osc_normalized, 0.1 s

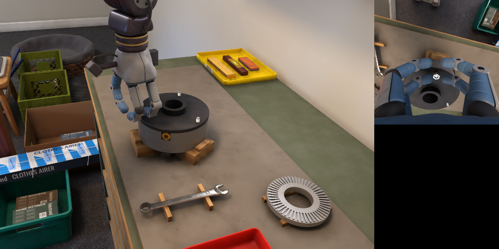R 736 206 107, 0 0 -100, -25 97 0, 14, tips 18 -15 131, 18 15 131, -18 15 131, -18 -15 131. Base. Camera 617 -377 483, 31 77 -56, 94 -35 4

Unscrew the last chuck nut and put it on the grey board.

[0.002, 0.022, -0.001, 0.006, 0.008, -0.332, 0.77, 0.000, 0.000, 0.000, 0.000, 0.000, 0.000, 0.000, 0.000, 0.000, 0.000, 0.000, 0.000, 0.000, 0.000, 0.000]
